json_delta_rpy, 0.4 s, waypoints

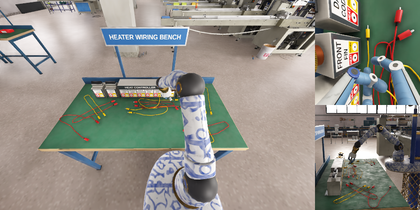R 668 56 77, 39 -27 -88, -74 47 -48, 27, tips 0 29 102, 15 9 147, -15 8 147. Base. Head 0 49. Camera 18 151 711, 66 0 -75, 0 -100 0

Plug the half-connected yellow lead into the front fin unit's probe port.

{"arm": {"position": {"x": 13.0, "y": -39.4, "z": -22.0}, "rotation": {"roll": -0.1, "pitch": 0.3, "yaw": -14.4}, "grip": 0.18, "thumb": {"thumb_x": 0.0, "thumb_y": -0.1, "thumb_z": -0.2}, "index": {"index_x": 0.3, "index_y": -0.3, "index_z": -0.1}, "middle": {"middle_x": 0.1, "middle_y": 0.0, "middle_z": 0.0}}, "base": {"forward": -0.1, "left": 0.0, "turn_left": 0.0}}
